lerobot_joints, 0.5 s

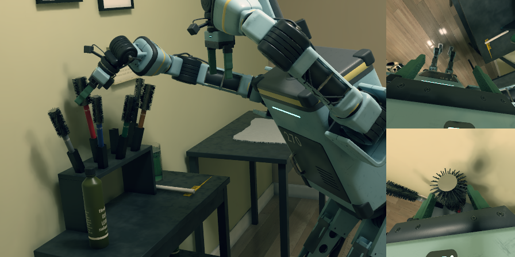R joints 136 29 -86 63 -118 80 46, 747 -292 426, 70 -24 -68, -26 -96 7, 70. L joints 158 6 -80 79 -50 109 -96, 365 -21 493, 0 0 -100, 0 -100 0, 110. Torso joints 404. Camera 890 1307 695, -30 -92 -25, -94 32 -7
{"right_j1.pos": 136.5, "right_j2.pos": 29.1, "right_j3.pos": -86.5, "right_j4.pos": 62.8, "right_j5.pos": -118.1, "right_j6.pos": 79.8, "right_j7.pos": 45.9, "right_grip.pos": 64, "left_j1.pos": 158.4, "left_j2.pos": 6.2, "left_j3.pos": -79.5, "left_j4.pos": 78.8, "left_j5.pos": -50.1, "left_j6.pos": 109.3, "left_j7.pos": -96.4, "left_grip.pos": 100, "t1.pos": 404.2}

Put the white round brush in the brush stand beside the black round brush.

{"right_j1.pos": 140.5, "right_j2.pos": 30.3, "right_j3.pos": -85.0, "right_j4.pos": 69.5, "right_j5.pos": -116.6, "right_j6.pos": 86.6, "right_j7.pos": 48.9, "right_grip.pos": 64, "left_j1.pos": 158.3, "left_j2.pos": 6.3, "left_j3.pos": -79.5, "left_j4.pos": 78.8, "left_j5.pos": -50.1, "left_j6.pos": 109.3, "left_j7.pos": -96.4, "left_grip.pos": 100, "t1.pos": 404.2}
